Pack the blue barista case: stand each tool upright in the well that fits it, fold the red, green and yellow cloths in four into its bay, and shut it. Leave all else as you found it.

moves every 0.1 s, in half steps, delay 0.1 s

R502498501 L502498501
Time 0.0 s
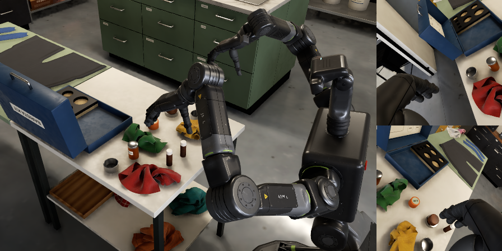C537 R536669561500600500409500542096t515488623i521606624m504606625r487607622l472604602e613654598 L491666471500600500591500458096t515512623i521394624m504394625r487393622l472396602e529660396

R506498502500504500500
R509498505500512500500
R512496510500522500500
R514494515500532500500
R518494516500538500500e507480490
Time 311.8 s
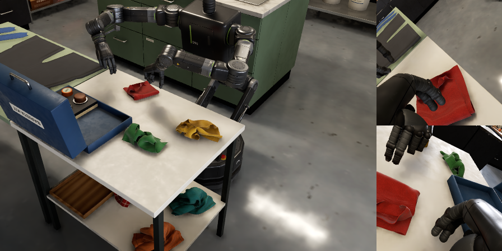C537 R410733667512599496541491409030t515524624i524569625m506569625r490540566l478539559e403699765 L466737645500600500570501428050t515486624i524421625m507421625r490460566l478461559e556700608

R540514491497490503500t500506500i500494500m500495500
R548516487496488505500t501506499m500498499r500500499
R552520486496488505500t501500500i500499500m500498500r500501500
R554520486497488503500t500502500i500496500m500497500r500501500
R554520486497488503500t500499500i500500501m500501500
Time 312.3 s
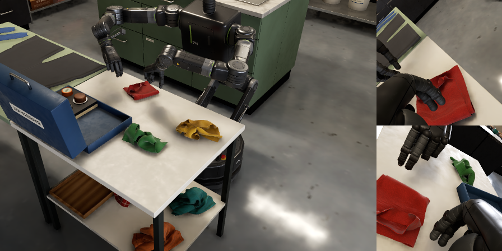C537 R419737664509599495548491413013t515533624i524562625m506561625r490540566l478539559e403701763 L466737645500600500570501429050t515486624i524421625m507421625r490460566l478461559e556700608

R552518486494488505500t500508498i499496499m500497499r500500499l501501499e499504483
R552520486494488505500t500501500i500498500m500498500r500499500l501500500e499502483
R550518487497488503500t500502499i500497499m500499499
R543518489t501509497i499494498m500496498r500500498l500500498
R532516491t500499500i500501500m500500501r500501500l500500501
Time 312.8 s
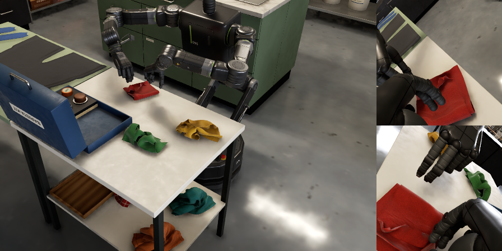C537 R431742660507599492558490419007t515536623i524558625m506558624r490540566l479539559e403703759 L466737645500600500570501429050t515486624i524421625m507421625r490460566l478461559e556700608

R526516491t500504499i500498500m500497500r500500499l500501500
R526516489t501509497i499496499m499495498r500500497l500501498
R528516491t501513496i499493498m499493497r500500497l501500497
R526514491t499492503i501504501m500504502r500500502l500500501
R519514493t499490504r500500502l500500502
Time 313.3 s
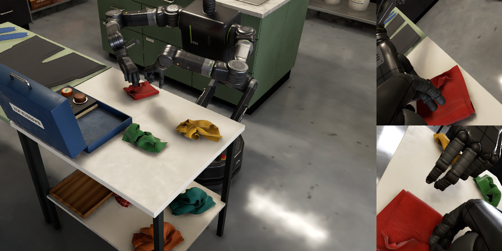C537 R438747658507599492559490420000t516545621i523554624m506553623r490540563l479540557e403705755 L466737645500600500570501429050t515486624i524421625m507421625r490460566l478461559e556700608

R511516497r500500502l500500502
R506516502r500500501l500500501
R504514501
R502512501
R502510501
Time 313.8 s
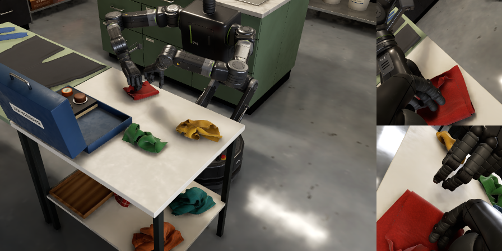C537 R441752657507599492559490420008t515535625i524558625m506558625r490540566l478539559e403707754 L466737645500600500570501428050t515486624i524421625m507421625r490460566l478461559e556700608

hold
hold
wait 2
R501498504
R498498508
R495498511
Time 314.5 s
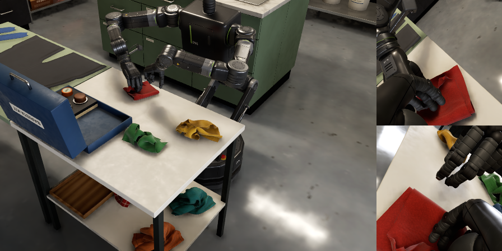C537 R441753657507599492559490420008t515535625i524558625m506558625r490540566l478539559e403707754 L466737644500600500570501429050t515486624i524421625m507421625r490460566l478461559e556700608

R492498514
R491498516t501500499
R491498516
R492498514t500499500
R492498514
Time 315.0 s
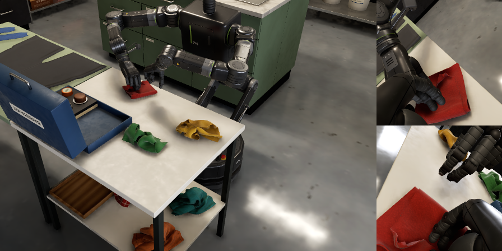C537 R438753660507599492559490420007t515536624i524558625m506558625r490540566l478539559e403707758 L466737645500600500570501429050t515486624i524421625m507421625r490460566l478461559e556700608

R492498514m500499500
R489498516t500504499i499498500m500497499r500500499
R491498516t500501500i500500501m501500500r500500501
R491498516m500501500r500500501
R492498514t500498501i500501500
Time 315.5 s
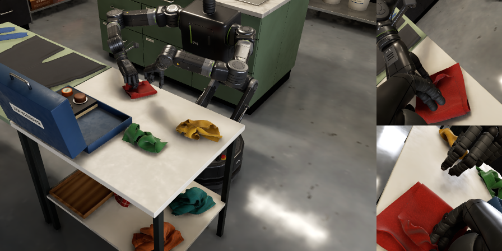C537 R435753664507599492559490420005t515537624i523558626m506557625r490540566l478539559e403707762 L466737645500600500570501429050t515486624i524421625m507421625r490460566l478461559e556700608

R492498514
R492498514
R489498516
R490492514499502502500
R487484515499504502500
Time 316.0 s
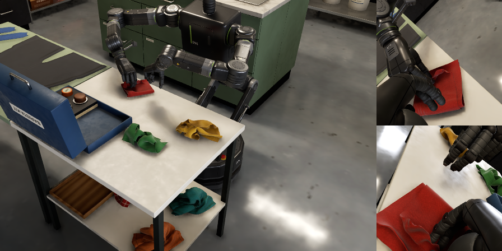C537 R433753668507599492559490420008t515535625i523559626m506558625r490540566l478539559e404706766 L466737645500600500570501429050t515486624i524421625m507421625r490460566l478461559e556700608

R483472514500508500500
R482464513500510500500
R482460511502512501500e501478517
R482458513502512501500
R482458513502512501500
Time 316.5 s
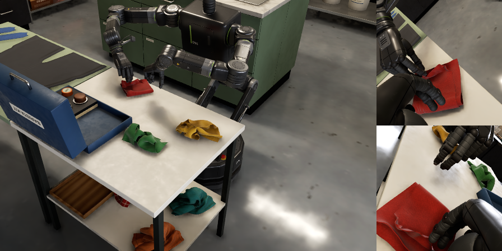C537 R428747671505600492553490416008t515535625i523559626m506558625r490540566l478539559e404703771 L466737645500600500570501428050t515486624i524421625m507421625r490460566l478461559e556700608

R482460513501512502500
R485466510502510501500
R490474507500508500500
R497486503
hold
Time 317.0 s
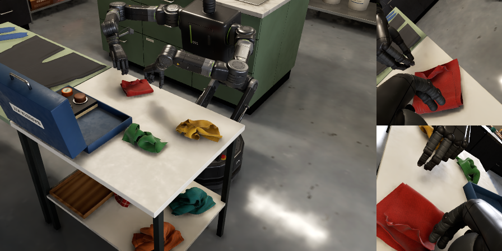C537 R423738674504600492545491411008t515535625i523559626m506558625r490540566l478539559e405699775 L466737645500600500570501429050t515486624i524421625m507421625r490460566l478461559e556700608

R502498501
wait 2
R511504499t500495500i500505500m500505500 L510496495500494500500
R520510495t500489500i500510500m500511500 L518494487500488500500
R531518492502502501500t500487500i500513500m500513500 L530490475500480500500
R536520492501502502500 L538488469500476500500
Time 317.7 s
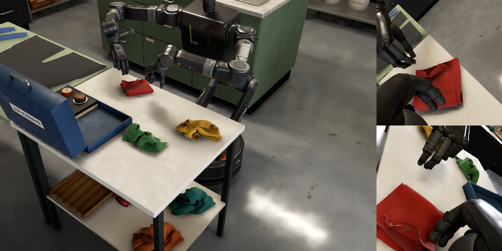C537 R424739674504600492544491411018t515530625i523563625m506563625r490540566l478539559e405700775 L468737643500600500573500431050t515486624i524421625m507421625r490460566l478461559e558699608

R540524491501502502500m500505500 L541488466500474500500
R538524492 L541490468500474500500
R526522495502502501500 L534490470500476500500
R515518498 L528490475500478500500
R507514498 L526490476500480500500e535486500
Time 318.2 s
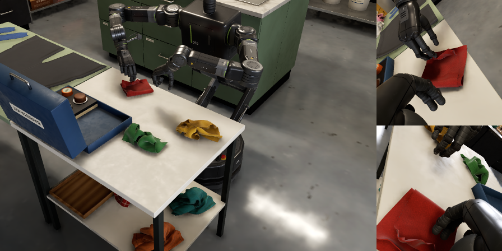C537 R433746672503600494543493410036t515521625i523573626m506573625r490540566l478539559e405702772 L477734635500600500586501449050t515486624i524421625m507421625r490460566l478461559e572698606

R504514499 L523492478500482500500
R502514501 L523492478500482500500
R501516502 L524492476500482500500
R502512501 L524490476500482500500
R502512501 L524492476500482500500
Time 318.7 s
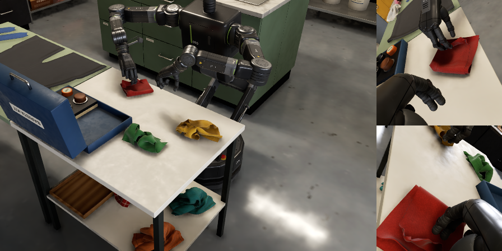C537 R433750672503600494542493410036t515521625i523573626m506573625r490540566l478539559e405703771 L482732629500600500593501465050t515486624i524421625m507421625r490460566l478461559e580696606

R504514501 L523492478500482500500
R504514501 L523490478500484500500
R504510501 L520492483498486499500
R502506501 L514494487498490499500
L508496494500494500500
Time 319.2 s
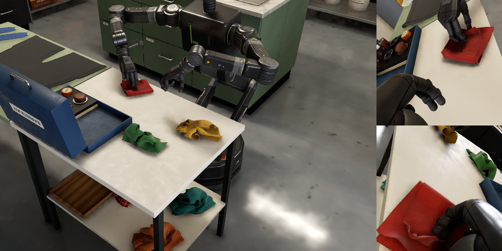C537 R434754672503600494542493410036t515521625i523573626m506573625r490540566l478539559e405704771 L488731623499600500598501479050t515486624i524421625m507421625r490460566l478461559e588695607

Rt500499500
hold
hold
Rt500499500
hold
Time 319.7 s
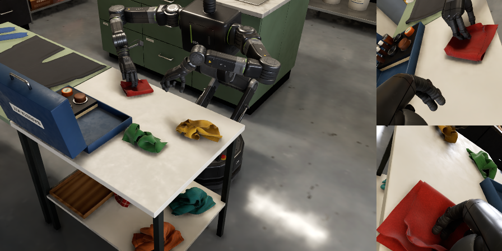C537 R434754671503600494542493410037t515521624i523573626m506573625r490540566l478539559e405704771 L489730622499600500598501481050t515486624i524421625m507421625r490460566l478461559e589694607

hold
L502498501
hold
R502502501
hold
R502504501
Rt500499500
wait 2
R502502499t500503500i500496500m500496500
R503502497t500504500i500495500m500495500
R504502495i500495500m500495500
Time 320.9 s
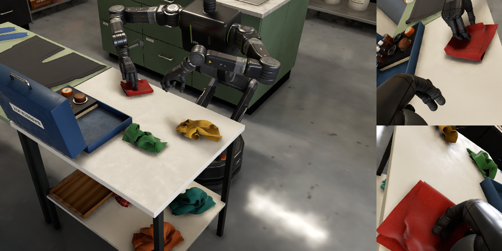C537 R434754671503600494542494410036t515521624i523572626m506572625r490540566l478539559e405704771 L489731622500600500598500481050t515486624i524421625m507421625r490460566l478461559e588694607

R506502495t500504500i500494500m500495500
R506502495i500494500m500495500
R506502495t500504500i500494500m500495500
R504502495t500504500i500494500m500495500
R504502495t500504500i500494500m500495500
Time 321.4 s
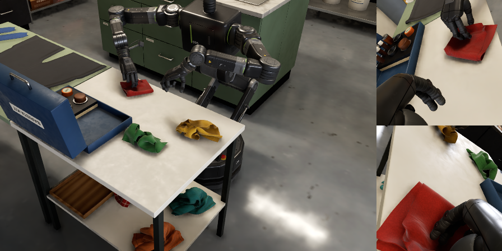C537 R434754670503600494542494410024t515525624i523563626m506564625r490540566l478539559e404705769 L489731622500600500598500481050t515486624i524421625m507421625r490460566l478461559e588694607

R504502495t500505500i500493500m500495500
R504502495t500505500i500493499m500495500
R504504495t500506500i500492499m500495500
R504504495t500507500i500493499m500495500
R506504495t500507500i500494499m500495500
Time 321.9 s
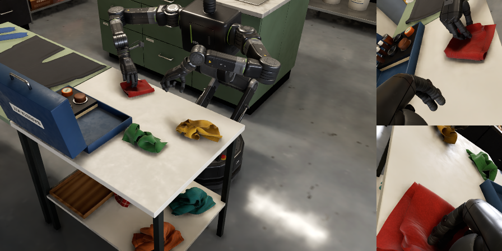C537 R435754668503600494542493410012t515528625i524554626m506557626r490540566l478539559e404705768 L489730622500600500598500481050t515486624i524421625m507421625r490460566l478461559e589694607

Rt501502500i499495499m500494500
R502504499t501500499m500494499
Rm500494499
R502504501t501513497i499497499m500496497r500500499
Rt502522495i498494498m499494496r500500497l501500498
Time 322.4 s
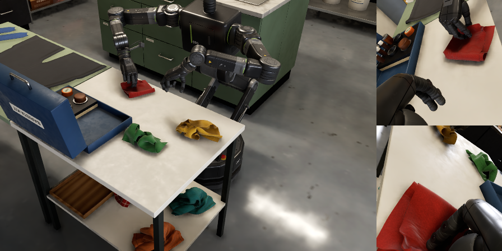C537 R435754667503600494542493410005t515529625i523547625m506550626r490540566l478539559e404705767 L489731622500600500598500481050t515486624i524421625m507421625r490460566l478461559e589694607

Rt502527491i497492496m499492494
Ri497491496r500500497l501500497
Ri497489495r500500497
Ri497490496r500500497l500500498
Rm498492496r500500497l500500498
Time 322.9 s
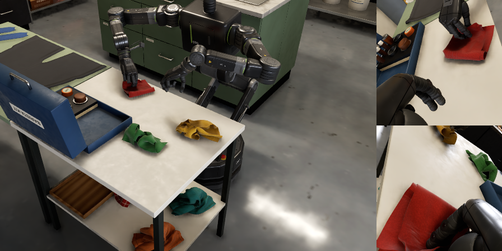C537 R436754667503600494542493410000t514536624i524547625m507549624r490540562l479540556e404705767 L489731622500600500598501481050t515486624i524421625m507421625r490460566l478461559e589694607

Rt503522492m498491496r500500497l500500498
Ri497490496l500501498
Rr500501497l500501498
Rl500501498
R500500500
R502494499500502500500r499501499l500501499
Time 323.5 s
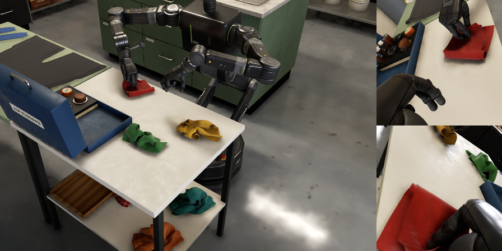C537 R436754667503600494542493410000t513537624i523547625m506548624r491541557l479541552e404705766 L489731622500600500598501481050t515486624i524421625m507421625r490460566l478461559e589694607

R504484495500504500500e498490493
R507474492500504500500r499502499e496486491
R507468490500504500500
R507468490500506500500
R508466488499506502500
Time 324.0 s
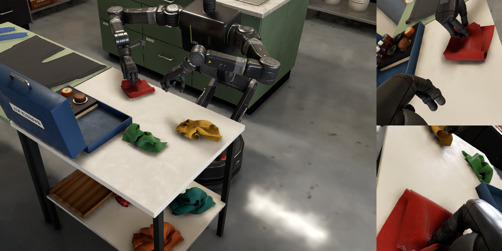C537 R436750665503600494540493409000t513537624i523547625m506548624r490543556l478542551e403703765 L489730622500600500598500481050t515486624i524421625m507421625r490460566l478461559e589694607

R507468490499506502500
R507468490500506500500
R507468490500506500500
R507472490500504500500
R504478493500504500500
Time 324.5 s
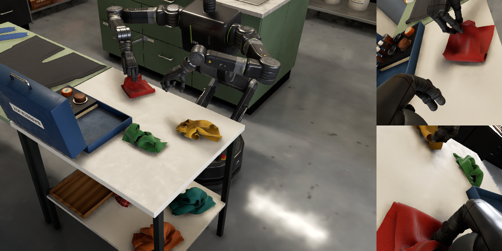C537 R438742662502600494535493406000t513537624i523547625m506548624r490543556l478542551e403701761 L489730622500600500598500481050t515486624i524421625m507421625r490460566l478461559e589694607

R503486497
hold
hold
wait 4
R499500502
hold
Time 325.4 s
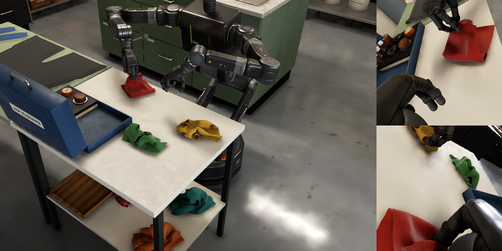C537 R438739661502600494533493406000t513537624i523547625m506548624r490543556l478542551e403700760 L489731622500600500598500481050t515486624i524421625m507421625r490460566l478461559e589694607

hold
hold
R501500504496498499500
R499504510494496498500
R497510518491494495500
R496514522489492495500
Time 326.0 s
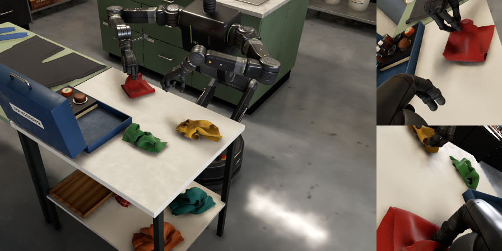C537 R438740662503600491535491407000t513537624i523547625m506548624r490543556l478542551e403701762 L489731622500600500598501481050t515486624i524421625m507421625r490460566l478461559e589694607

R495516524487492494500
R496516522487492494500
R496516522489492495500
R496516522489492495500
R496516522487492494500
